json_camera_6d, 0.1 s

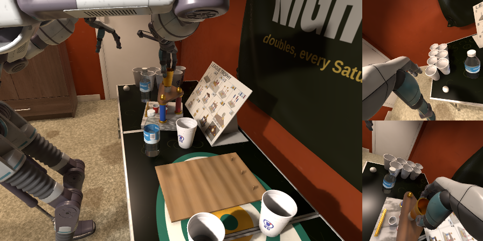R -66 -239 1089, -5 85 53, 34 -48 81, 46, tips 22 26 153, 34 92 154, 9 93 154. L -432 -434 1333, -3 84 54, -69 37 -62, 119, tips 21 14 152, 30 -130 154, 6 -130 154. Base. Camera 624, 5 -85 -52
{"right": {"position": [-0.066, -0.239, 1.089], "rotation": [-0.939, -0.219, 0.266, 0.341, -0.481, 0.808], "gripper": 0.046, "thumb": [0.022, 0.026, 0.153], "index": [0.034, 0.092, 0.154], "middle": [0.009, 0.093, 0.154]}, "left": {"position": [-0.432, -0.434, 1.333], "rotation": [0.721, 0.394, -0.570, -0.692, 0.369, -0.621], "gripper": 0.119, "thumb": [0.021, 0.014, 0.152], "index": [0.030, -0.130, 0.154], "middle": [0.006, -0.130, 0.154]}, "base": [0.000, 0.000, 0.000]}

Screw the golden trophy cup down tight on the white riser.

{"right": {"position": [-0.066, -0.239, 1.089], "rotation": [-0.746, -0.373, 0.552, 0.665, -0.371, 0.648], "gripper": 0.032, "thumb": [0.023, 0.041, 0.150], "index": [0.033, 0.083, 0.153], "middle": [0.009, 0.084, 0.152]}, "left": {"position": [-0.433, -0.434, 1.333], "rotation": [0.721, 0.394, -0.570, -0.692, 0.369, -0.621], "gripper": 0.119, "thumb": [0.021, 0.014, 0.152], "index": [0.030, -0.130, 0.154], "middle": [0.006, -0.130, 0.154]}, "base": [0.000, 0.000, 0.000]}
